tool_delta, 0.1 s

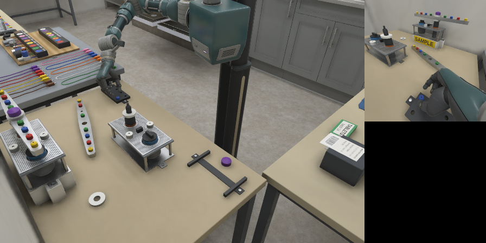R -299 609 1026, 42 86 -28, -56 0 -83, 17, tips 15 25 125, 15 69 126, 6 44 74, -10 40 66, -22 39 59. Base. Camera 1458, -1 60 80, 100 1 0

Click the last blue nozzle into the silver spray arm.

R502500498504482492500t500500500i500500500m500499499r500500500l501500500 B500500500
